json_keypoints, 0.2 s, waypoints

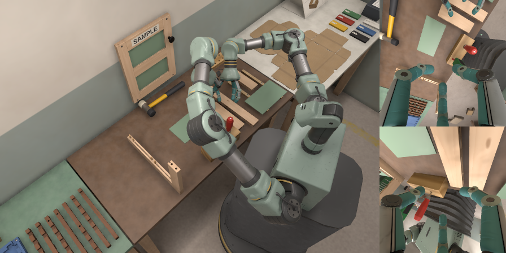R 402 -259 130, -30 63 -72, -88 -48 -5, 77, tips 0 -48 147, 40 23 147, -40 23 146. L 462 -83 329, 0 0 -100, -81 -58 0, 42, tips 0 30 146, 24 -14 145, -25 -14 145. Base. Camera 161 580 1233, 26 -47 -84, -89 -45 -3
{"right": {"points": [437.4, -334.2, 216.4, 444.3, -235.8, 132.5, 358.8, -282.1, 127.7], "thumb": [0.0, -48.0, 146.9], "index": [40.0, 23.1, 146.6], "middle": [-39.6, 23.2, 146.4]}, "left": {"points": [461.9, -83.3, 449.0, 436.5, -101.2, 329.0, 486.6, -65.5, 328.9], "thumb": [0.0, 30.1, 145.6], "index": [24.1, -13.9, 145.2], "middle": [-24.7, -14.3, 144.9]}, "base": [0.0, 0.0, 0.000]}

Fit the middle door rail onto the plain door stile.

{"right": {"points": [422.9, -303.5, 214.5, 435.7, -220.3, 115.1, 363.2, -289.1, 99.6], "thumb": [0.0, -48.5, 147.0], "index": [42.2, 24.6, 146.6], "middle": [-41.9, 24.8, 146.4]}, "left": {"points": [461.7, -83.9, 449.4, 439.7, -99.2, 329.5, 482.7, -68.6, 329.3], "thumb": [0.0, 23.8, 143.6], "index": [15.3, -8.6, 142.2], "middle": [-16.4, -9.9, 141.9]}, "base": [-0.1, -0.1, -0.001]}
